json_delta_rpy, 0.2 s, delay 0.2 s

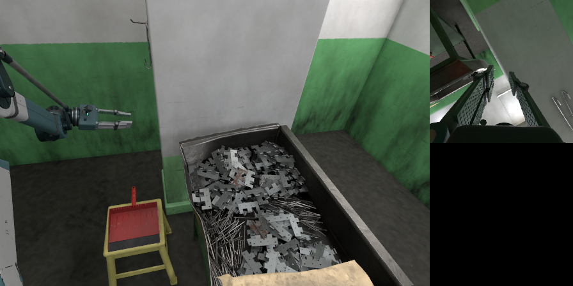R 866 629 844, 78 -56 -27, 61 61 50, 40. Camera 185 -266 1561, 68 38 -63, 52 -85 6

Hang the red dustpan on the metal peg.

{"arm": {"position": {"x": -17.0, "y": -15.5, "z": -23.4}, "rotation": {"roll": 10.8, "pitch": 2.7, "yaw": -2.5}, "grip": 0.28}}
